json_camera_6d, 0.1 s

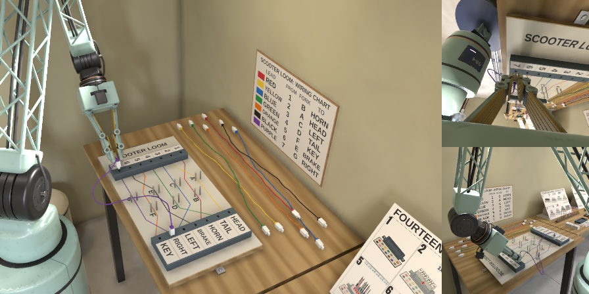R -351 28 1520, 30 95 -2, 87 -27 41, 12. Camera 1029, 4 -80 -59
{"arm": {"position": [-0.351, 0.028, 1.520], "rotation": [-0.383, 0.138, 0.913, 0.874, -0.265, 0.407], "gripper": 0.012}}

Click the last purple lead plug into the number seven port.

{"arm": {"position": [-0.350, 0.030, 1.520], "rotation": [-0.386, 0.141, 0.912, 0.870, -0.272, 0.411], "gripper": 0.000}}
